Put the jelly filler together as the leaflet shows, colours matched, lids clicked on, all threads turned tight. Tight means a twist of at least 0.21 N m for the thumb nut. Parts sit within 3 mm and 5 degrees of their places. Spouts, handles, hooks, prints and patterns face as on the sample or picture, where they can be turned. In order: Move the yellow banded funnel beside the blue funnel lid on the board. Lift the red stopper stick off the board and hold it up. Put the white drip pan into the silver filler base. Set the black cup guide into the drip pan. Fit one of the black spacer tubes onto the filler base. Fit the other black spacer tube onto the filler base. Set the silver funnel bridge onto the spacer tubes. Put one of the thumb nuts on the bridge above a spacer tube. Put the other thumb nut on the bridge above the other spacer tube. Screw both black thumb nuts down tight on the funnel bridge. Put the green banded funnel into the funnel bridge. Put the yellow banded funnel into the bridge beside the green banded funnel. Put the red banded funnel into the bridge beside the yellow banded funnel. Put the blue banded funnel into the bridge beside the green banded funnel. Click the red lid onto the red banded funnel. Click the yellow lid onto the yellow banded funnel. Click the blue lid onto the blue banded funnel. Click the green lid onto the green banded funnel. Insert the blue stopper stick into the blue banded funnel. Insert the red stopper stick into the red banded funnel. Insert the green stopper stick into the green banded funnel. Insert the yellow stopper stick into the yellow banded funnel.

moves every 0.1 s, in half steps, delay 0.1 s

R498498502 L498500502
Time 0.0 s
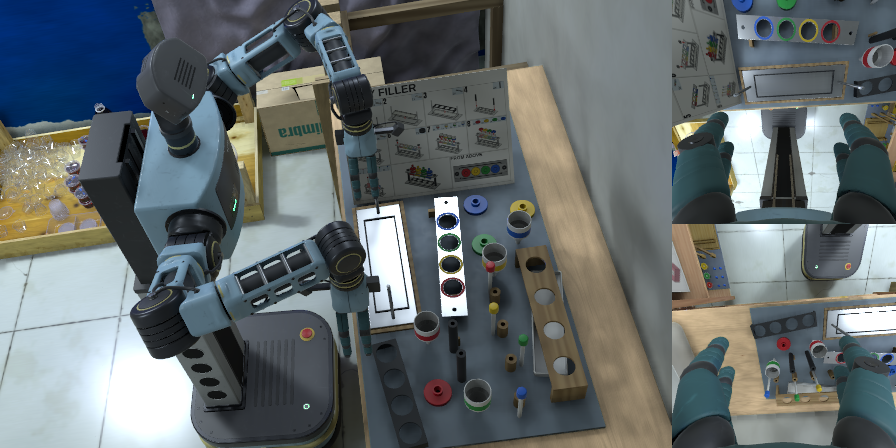C553 R466822436500600500499500600112t519434631i519566631m481566631r481434631e393774412 L472827531500600500501500400112t519566631i519434631m481434631r481566631e447783602

R498492502 L498494502
R498478502e502480502 L498478502e500482498
R498460502e502462502 L498460502e500464498
R496446504e502448500 L496446504e500450500
R496444504e502444500 L496444504e500444500
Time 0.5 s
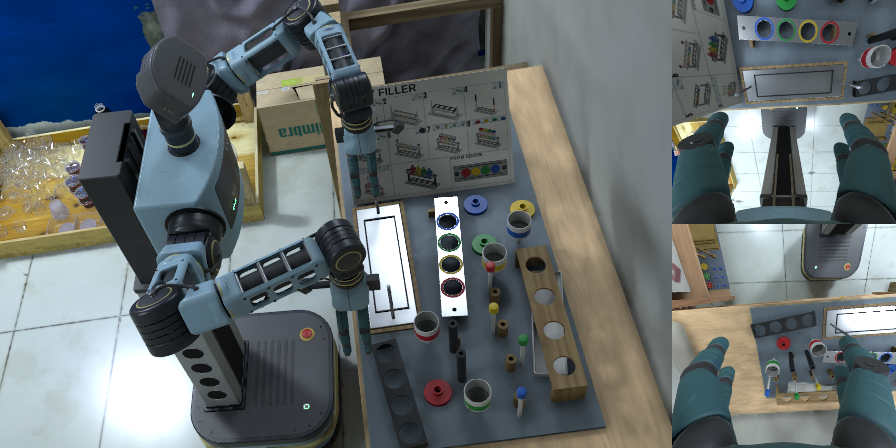C553 R466818436500600500499500600112t519434631i519566631m481566631r481434631e393770413 L472823530500600500501500400112t519566631i519434631m481434631r481566631e447779602

R496452502e502448498 L496452504e502450500
R498470502 L498470502
hold
hold
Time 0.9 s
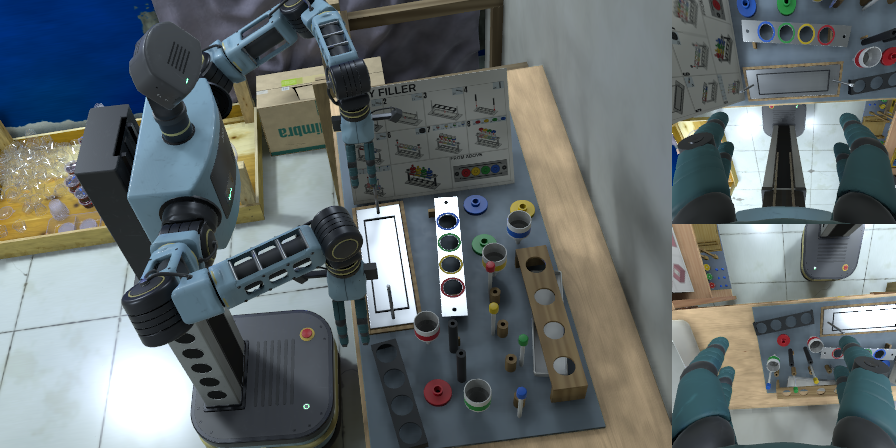C553 R466811436500600500499500600112t519434631i519566631m481566631r481434631e393763412 L472816531500600500501500400112t519566631i519434631m481434631r481566631e447773602

hold
hold
hold
B501497500
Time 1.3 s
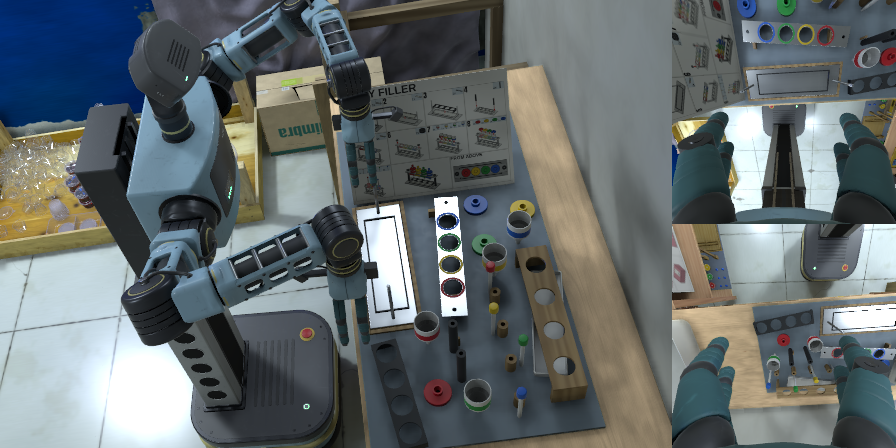C553 R466811436500600500499500600112t519434631i519566631m481566631r481434631e393763412 L472816531500600500501500400112t519566631i519434631m481434631r481566631e447773602

B505489499
B511478499
B517467498
B522457497
